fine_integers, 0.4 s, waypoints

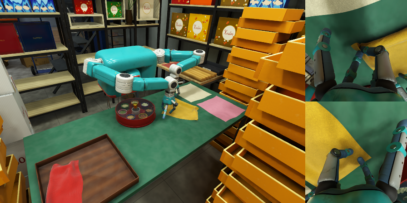R 431 77 15, 0 0 -100, -83 -56 0, 18, tips 0 -18 123, 97 0 108, 0 13 123, -91 0 113. L 305 231 31, -1 1 -100, 85 53 0, 0, tips 0 22 122, 75 0 122, 0 13 118, -83 0 119. Base. Camera 1097 -560 648, -68 52 -52, 59 81 4
43073,7729,1466,27727,-14689,-9,1824,0,-1827,12297,9654,0,10830,0,1337,12337,-9147,0,11265,30546,23097,3132,-15213,-27386,-27,0,0,2232,12166,7510,0,12216,0,1330,11829,-8348,0,11854,0,0,0

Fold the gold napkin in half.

43095,7722,1803,27743,-14695,0,5628,0,-3475,12291,9648,0,10841,0,3561,12244,-9454,0,10976,30531,23057,3198,-15231,-27389,-35,0,0,-165,10837,7562,0,12179,0,3992,8955,-8453,0,11815,16,0,2
